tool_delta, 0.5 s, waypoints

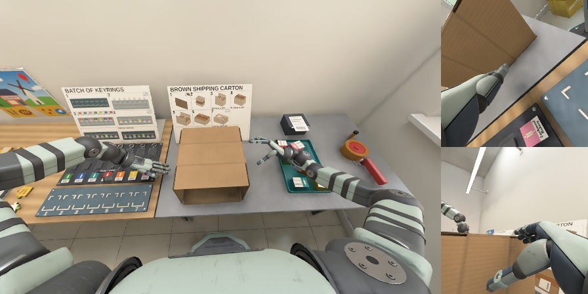R 147 513 349, -93 29 -21, -36 -67 65, 81, tips 12 -10 103, 18 90 104, 3 89 105, -10 90 102. L -325 614 293, -11 99 -3, -98 -11 -16, 25, tips 46 -87 62, 22 -121 81, 4 -129 86, -15 -122 82. Base. Head -4 54. Camera 669, 0 81 59, 100 0 0

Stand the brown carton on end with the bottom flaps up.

R482484505475520561500t500500500i500500501m500499500r500500500 L499505488511500499499t500500500i500500500m500500500r500501500 B500500500
